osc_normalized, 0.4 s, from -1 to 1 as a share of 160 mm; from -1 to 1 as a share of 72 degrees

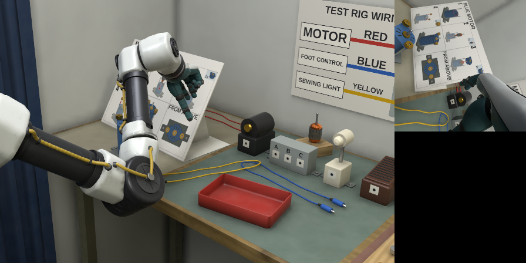R 541 -485 1059, 17 -39 -91, 98 8 15, 96, tips 15 -12 123, 24 105 124, 6 106 125, -10 40 66, -21 39 60. Base. Camera -661 -599 1477, 92 7 -38, 9 -100 2

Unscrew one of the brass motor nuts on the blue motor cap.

[0.105, 0.251, -0.066, 0.177, 0.021, -0.204, -1.00, 0.000, 0.000, 0.000, 0.000, 0.000, 0.000, 0.000, 0.000, 0.000, 0.000, 0.000, 0.000, 0.000, 0.000, 0.000, 0.000, 0.000, 0.000]
